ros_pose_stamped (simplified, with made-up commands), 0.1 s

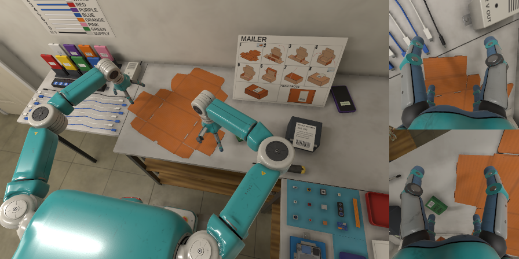R 493 -224 838, -7 -17 -98, 89 43 -14, 126, tips 0 -73 123, 72 0 123, 0 72 123, -72 0 123. L 684 244 853, 29 8 -95, 87 39 30, 126, tips 0 73 123, 73 0 123, 0 -73 123, -73 0 123. Base. Camera 93 -316 1653, 44 20 -87, 20 -97 -13
right_pose: {position: {x: 0.4926, y: -0.2241, z: 0.8376}, orientation: {x: 0.525, y: 0.846, z: -0.090, w: 0.015}}
right_gripper: {position: 0.1261}
right_thumb: {thumb_x: 0.0000, thumb_y: -0.0726, thumb_z: 0.1232}
right_index: {index_x: 0.0724, index_y: 0.0000, index_z: 0.1233}
right_middle: {middle_x: 0.0000, middle_y: 0.0724, middle_z: 0.1233}
right_ring: {ring_x: -0.0724, ring_y: 0.0000, ring_z: 0.1233}
left_pose: {position: {x: 0.6839, y: 0.2441, z: 0.8531}, orientation: {x: 0.538, y: 0.829, z: 0.115, w: 0.102}}
left_gripper: {position: 0.1261}
left_thumb: {thumb_x: 0.0000, thumb_y: 0.0727, thumb_z: 0.1231}
left_index: {index_x: 0.0728, index_y: 0.0000, index_z: 0.1231}
left_middle: {middle_x: 0.0000, middle_y: -0.0728, middle_z: 0.1231}
left_ring: {ring_x: -0.0728, ring_y: 0.0000, ring_z: 0.1231}
base: {forward: 0.0000, left: 0.0000, turn_left: 0.000}

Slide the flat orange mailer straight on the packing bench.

right_pose: {position: {x: 0.4938, y: -0.2263, z: 0.8304}, orientation: {x: 0.546, y: 0.832, z: -0.093, w: 0.016}}
right_middle: {middle_x: 0.0000, middle_y: 0.0723, middle_z: 0.1233}
left_pose: {position: {x: 0.6888, y: 0.2419, z: 0.8498}, orientation: {x: 0.538, y: 0.829, z: 0.115, w: 0.103}}
base: {forward: 0.0001, left: 0.0000, turn_left: 0.000}
